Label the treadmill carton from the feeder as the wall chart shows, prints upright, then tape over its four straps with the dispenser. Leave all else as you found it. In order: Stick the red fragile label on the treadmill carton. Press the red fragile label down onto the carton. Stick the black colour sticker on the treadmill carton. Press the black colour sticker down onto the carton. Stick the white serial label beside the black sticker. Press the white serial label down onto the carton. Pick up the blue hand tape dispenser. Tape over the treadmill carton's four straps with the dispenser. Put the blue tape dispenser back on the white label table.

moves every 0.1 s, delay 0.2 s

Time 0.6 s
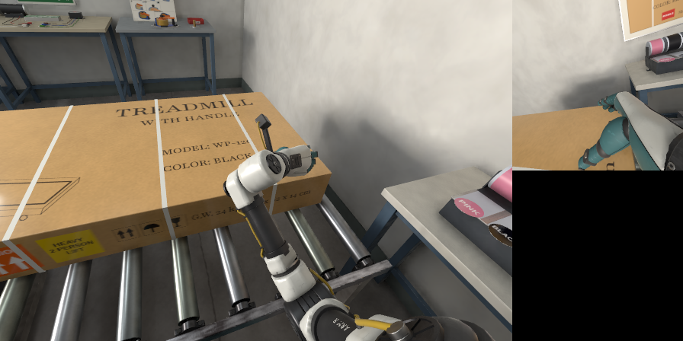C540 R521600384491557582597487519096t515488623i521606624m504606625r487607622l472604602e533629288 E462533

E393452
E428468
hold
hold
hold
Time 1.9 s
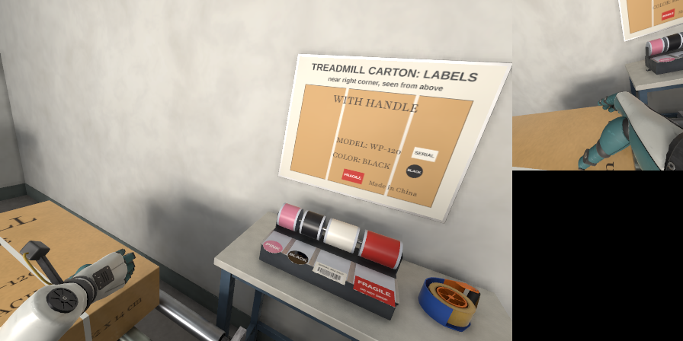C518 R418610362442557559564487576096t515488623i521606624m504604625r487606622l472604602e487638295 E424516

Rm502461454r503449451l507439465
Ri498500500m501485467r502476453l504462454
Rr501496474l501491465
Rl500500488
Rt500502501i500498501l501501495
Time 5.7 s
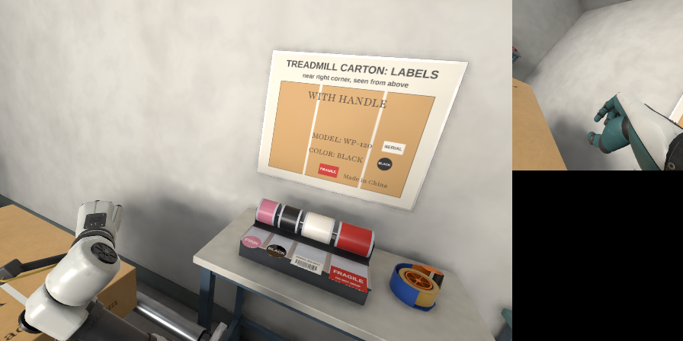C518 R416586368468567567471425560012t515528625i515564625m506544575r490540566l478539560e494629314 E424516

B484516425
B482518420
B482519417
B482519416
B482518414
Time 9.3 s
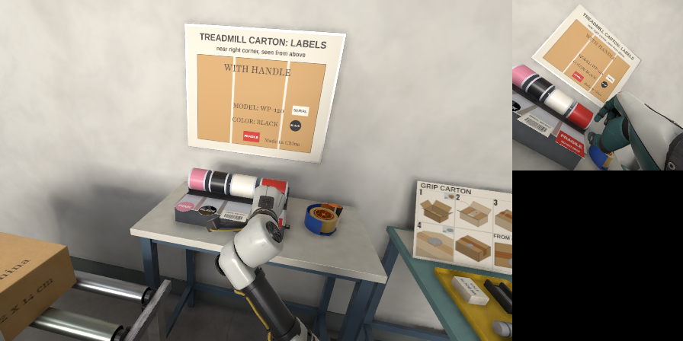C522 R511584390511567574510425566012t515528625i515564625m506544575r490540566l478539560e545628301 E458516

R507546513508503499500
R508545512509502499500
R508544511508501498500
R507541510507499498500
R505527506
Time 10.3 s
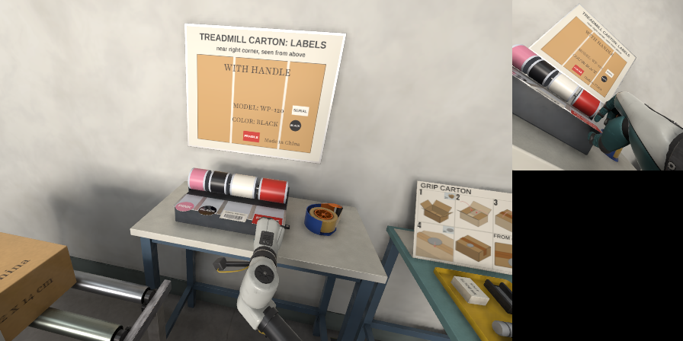C522 R516610397515554583510416554012t515528625i515564625m506544575r490540566l478539560e558632290 E458516

R514501511
R518502516
R516502517
R511500518
R506499517
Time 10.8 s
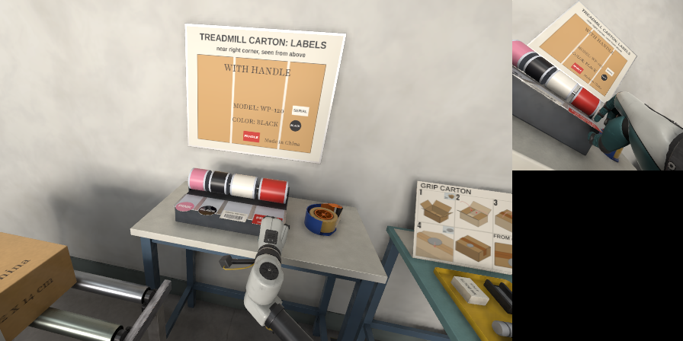C522 R520611401515555582510416554012t515528625i515564625m506544575r490540566l478539560e563629292 E458516

R503498514
R502498510
hold
hold
hold
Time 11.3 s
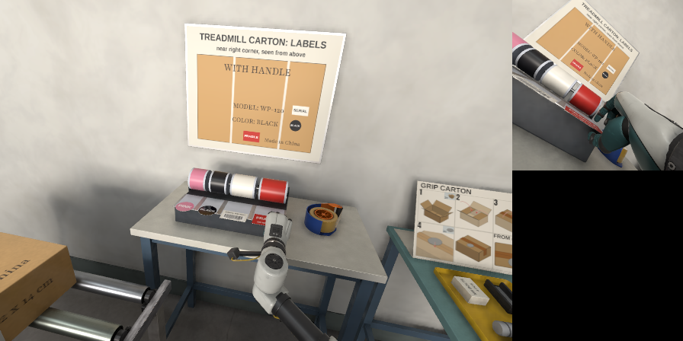C522 R523612409515555582510416554012t515528625i515564625m506544575r490540566l478539560e563626295 E458516

Rt500507500i500496500
hold
Rt500506500i500495500
Rt500506500i500495500
Rt500505500i500495500
Rt500505500i500495500
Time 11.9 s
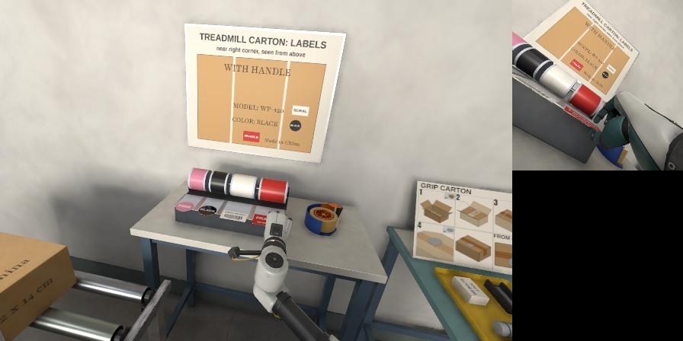C522 R523612409515555582510416554003t515534625i515561625m506544575r490540566l478539560e563626296 E458516

Rt500506500i501495500
Ri501495500
Rt500504499i500497499
Rt501507497i501493497m500500497r500500498l501501498
Rt501508497i501492497r500500497
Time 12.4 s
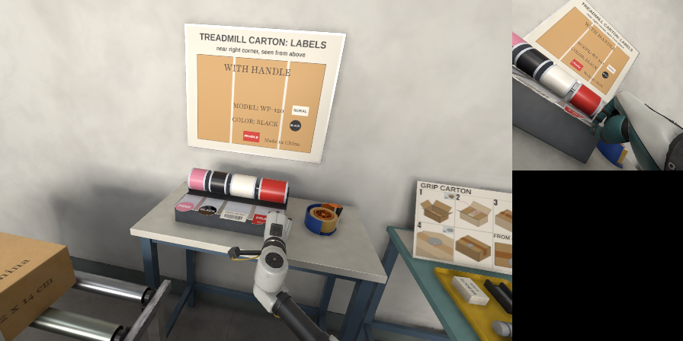C522 R523612409515555582510416554000t515541625i516555626m506544575r490540566l478539560e563626296 E458516

Rt501508497m500500497l501500497
Rm500500497r500500497l500500497
R499497499500500499500m500500497r500500497
R499497499498500497500m500500497r500500497l500500498
R498496499496500494500m500500497r500500497l500501498
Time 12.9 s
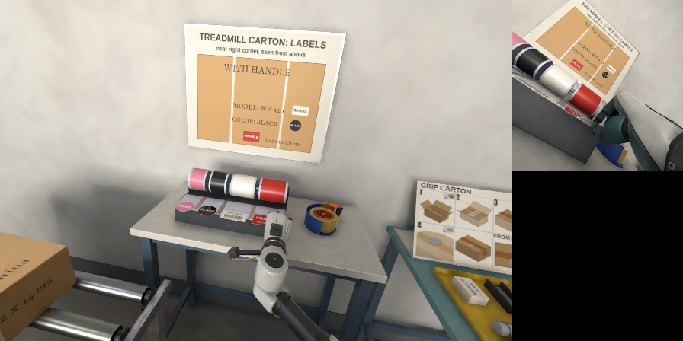C522 R523612409515555582510416554000t515542624i516554626m506544571r490540563l479539557e563626296 E458516

R498496499494500492500m500500497l501501498
R498496498494500491500m500500497r500501498l500501498
R498495498494501492500
R498494498495501493500
R498493498496501494500i501492497m500501499r499501499
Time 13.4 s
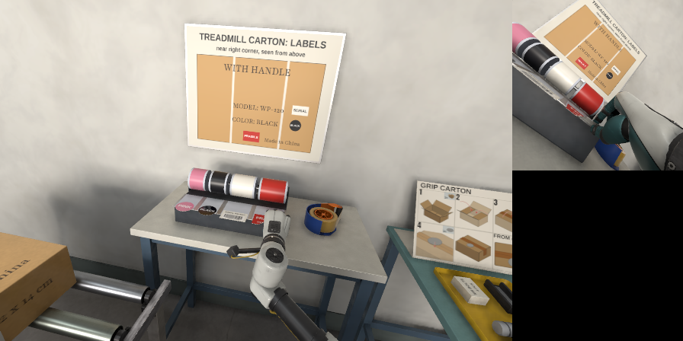C522 R523611409520558579502420559000t515542624i516554626m506544566r490541559l479541553e561626297 E458516

R498493498497500494500
R498492498497500495500
R497490498498500497500
R497489498
R497487497500501501500
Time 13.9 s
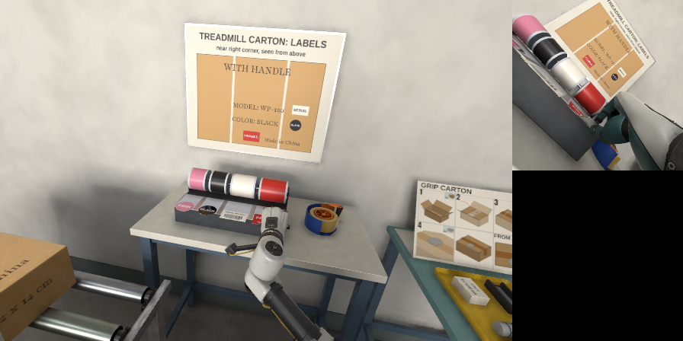C522 R523610409528562573494425566000t515541625i517552625m506545564r490542558l478541553e557626298 E458516

R496484497500501506500t501511497i501496499
R495480497500500510500
R494475493500499514500t500513496
R494475489500498514500t501510497
R494476484499495512500t501507498
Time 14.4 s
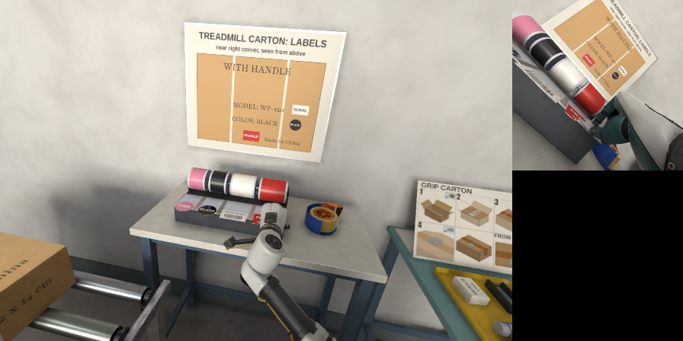C522 R521605409523565573501425567000t515541625i517552625m506545564r490542558l478541553e556625300 E458516

R494475478497492508500m500500501
R493470470496489505500
R492470466496489502500r500500501
R493478474498492500500
R496490486499496500500t502508497i501493497
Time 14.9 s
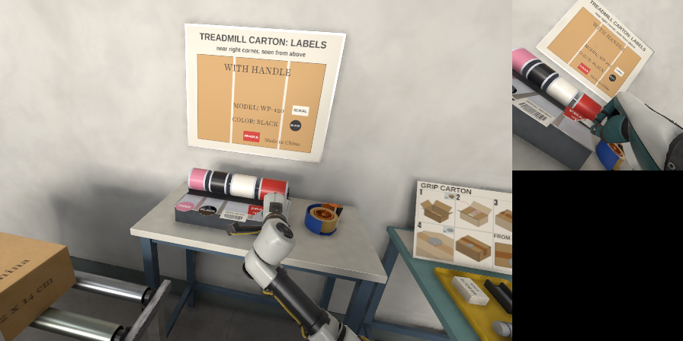C522 R517594400504570572504428570000t514542625i517553626m506545565r490542558l478541553e569617303 E458516

R498498497r500501499
Rm500500499
hold
hold
R485510500494495500500
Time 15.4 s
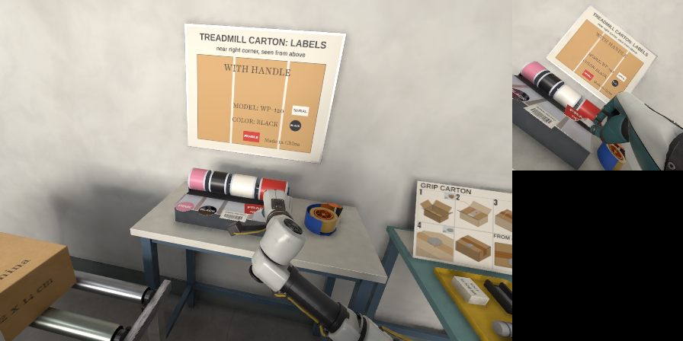C522 R516591396500571571501429571000t515542624i517553625m506545565r490542558l478541553e573614303 E458516

R469523502489489500500
R454529501487483500500
R448524499489481501500
R444517495492480502500
R441511492494479503500
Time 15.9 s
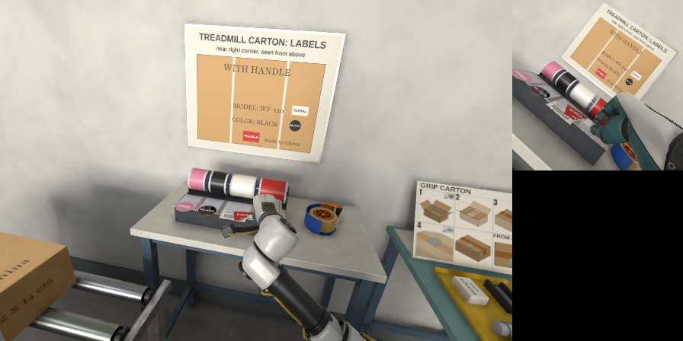C522 R506598396493578562492438578000t515542624i517553625m506545564r490543558l478541553e561621303 E458516

R440505489496479503500
R440500487498479504500
R440495485500480504500
R441491483501480505500
R442487481503481505500
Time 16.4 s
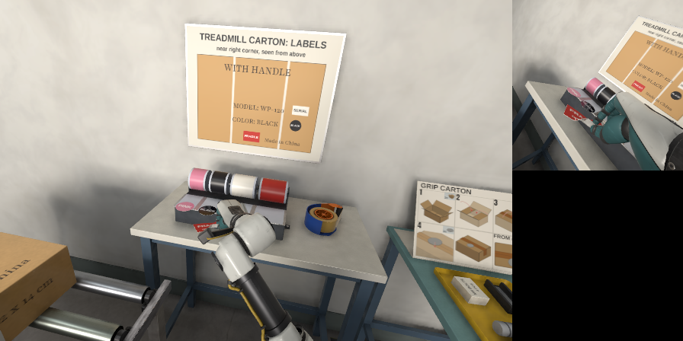C522 R478604393471583548468445577000t515542624i517553625m506545564r490543558l478541553e539628302 E458516

R443484480504481506500
R445480478505482506500
R450479479505483506500i500494498
R466484485504489504500
R485491492
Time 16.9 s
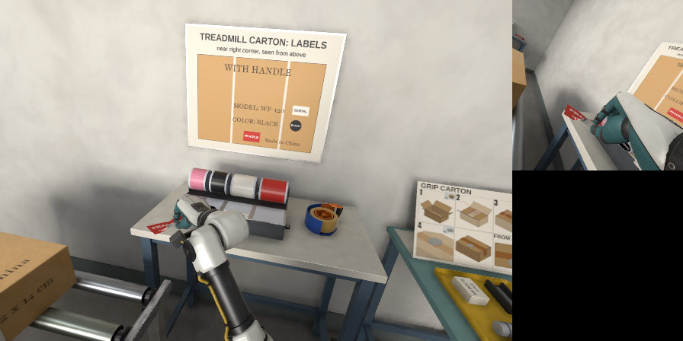C522 R450599385451578540451438561000t515542624i517553625m506545564r490543558l478541553e519628300 E458516

R498497497500499501500
hold
hold
hold
B500502503
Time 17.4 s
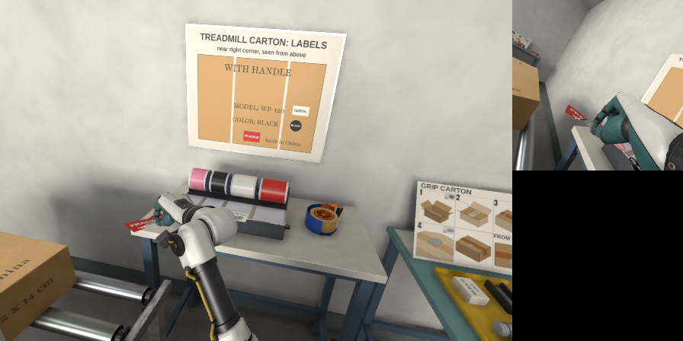C522 R441595381445575537448434554000t515542624i516553625m506545564r490543558l478541553e513627299 E458516

B499508514
B497517530
B495527546
B494535558
B492540567
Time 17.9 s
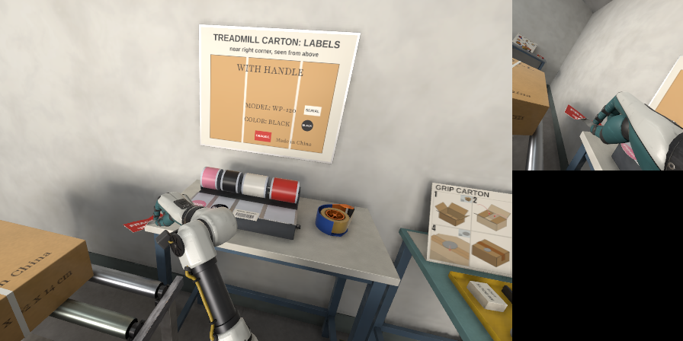C522 R441595380444575537448434554000t515542624i516553625m506545564r490543558l478541553e514627299 E458516

B491543574
B491543576
B492542574
B492538567
B493533557
